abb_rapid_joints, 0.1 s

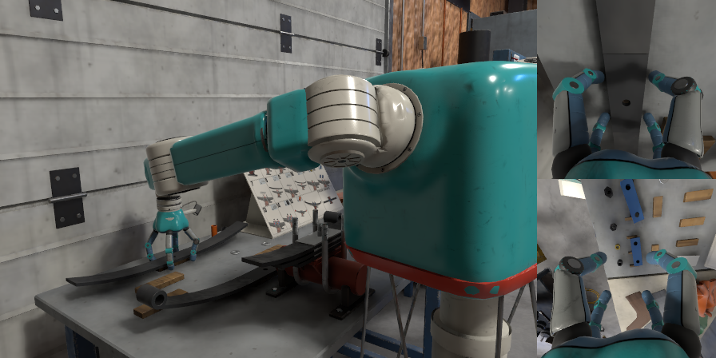R joints 78 93 -65 122 -75 89 -96, 369 -370 227, 0 1 -100, 80 -60 0, 73, tips 0 -43 123, 43 0 124, 0 43 123, -43 0 123. L joints 70 36 -67 48 -99 80 -97, 603 287 16, 0 -1 -100, -51 -86 1, 80, tips 0 47 123, 47 0 123, 0 -47 123, -47 0 123. Torso joints 430. Base. Camera -328 668 381, 79 -58 -17, -59 -80 -3
T_ROB_R: MoveAbsJ [78.0,93.1,-65.1,121.8,-74.7,88.6,-96.3], vmax, fine, tool0;
T_ROB_R: g_MoveTo 72.7;
T_ROB_R: Set_thumb [0.0,-43.0,123.1];
T_ROB_R: Set_index [43.1,0.0,123.6];
T_ROB_R: Set_middle [0.0,43.1,123.2];
T_ROB_R: Set_ring [-42.6,0.0,123.0];
T_ROB_L: MoveAbsJ [70.2,35.9,-67.4,47.5,-99.0,79.9,-96.6], vmax, fine, tool0;
T_ROB_L: g_MoveTo 79.8;
T_ROB_L: Set_thumb [0.0,46.6,123.0];
T_ROB_L: Set_index [46.7,0.0,123.1];
T_ROB_L: Set_middle [0.0,-46.6,123.2];
T_ROB_L: Set_ring [-46.6,0.0,122.9];
Set_torso [430.2];
Set_base [0.0,0.0,0.0];

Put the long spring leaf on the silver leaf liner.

T_ROB_R: MoveAbsJ [78.0,93.0,-65.2,121.7,-74.8,88.6,-96.3], vmax, fine, tool0;
T_ROB_R: g_MoveTo 73.1;
T_ROB_R: Set_thumb [0.0,-43.2,123.1];
T_ROB_R: Set_index [43.2,0.0,123.6];
T_ROB_R: Set_middle [0.0,43.4,123.2];
T_ROB_R: Set_ring [-42.9,0.0,123.0];
T_ROB_L: MoveAbsJ [70.0,35.2,-67.6,46.1,-99.1,79.4,-97.3], vmax, fine, tool0;
T_ROB_L: g_MoveTo 80.3;
T_ROB_L: Set_thumb [0.0,46.8,123.0];
T_ROB_L: Set_index [47.0,0.0,123.1];
T_ROB_L: Set_middle [0.0,-47.0,123.3];
T_ROB_L: Set_ring [-46.9,0.0,122.9];
